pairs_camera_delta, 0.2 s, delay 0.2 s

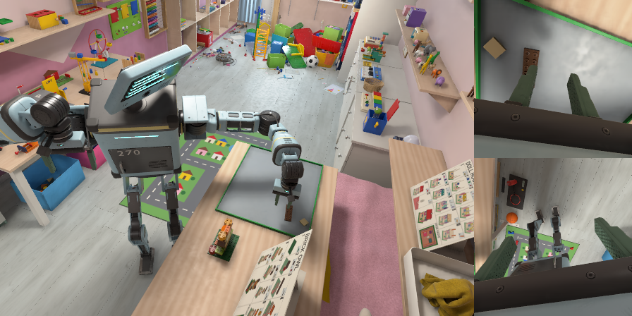R -516 28 914, -7 76 65, -98 7 -19, 110. L 201 202 1275, -8 75 66, -97 -22 13, 43. Base. Camera 1081, 8 -76 -65

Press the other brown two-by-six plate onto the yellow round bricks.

R: position x=+0 y=+0 z=+0 | L: position x=+51 y=+9 z=+57 rotation rx=-0.2 ry=-0.7 rz=-0.7 | base forward=+0 left=+0 turn_left=+0.0
